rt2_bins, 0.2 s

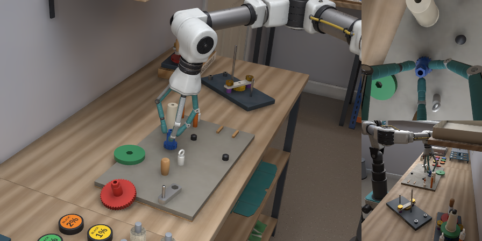R 578 -125 65, 20 0 -98, -98 5 -20, 27, tips 0 -19 199, 17 10 200, -18 10 199. Base. Camera 60 949 746, 37 -80 -47, -89 -44 6

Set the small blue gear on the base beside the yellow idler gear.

0 128 128 127 128 128 128 227 128 131 128 127 127 128 131 127 128 128 128 128
